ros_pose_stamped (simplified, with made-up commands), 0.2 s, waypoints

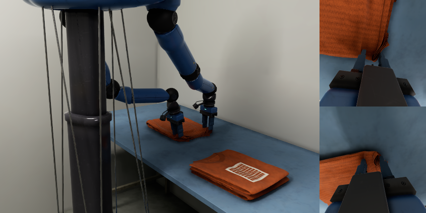R 642 -254 839, 0 0 -100, -50 -87 0, 40. L 452 -146 841, 20 -11 -97, -50 -87 0, 40. Base. Camera -1086 -759 1435, 87 41 -26, 43 -90 1
right_pose: {position: {x: 0.6421, y: -0.2544, z: 0.8393}, orientation: {x: 0.966, y: -0.257, z: -0.001, w: 0.002}}
right_gripper: {position: 0.0397}
left_pose: {position: {x: 0.4519, y: -0.1463, z: 0.8414}, orientation: {x: 0.960, y: -0.256, z: 0.110, w: 0.030}}
left_gripper: {position: 0.0396}
base: {forward: 0.0000, left: 0.0000, turn_left: 0.000}

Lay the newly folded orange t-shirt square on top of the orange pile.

right_pose: {position: {x: 0.6396, y: -0.2581, z: 0.8403}, orientation: {x: 0.966, y: -0.257, z: -0.001, w: 0.002}}
left_pose: {position: {x: 0.4488, y: -0.1503, z: 0.8420}, orientation: {x: 0.960, y: -0.256, z: 0.110, w: 0.029}}
base: {forward: 0.0000, left: -0.0001, turn_left: 0.000}
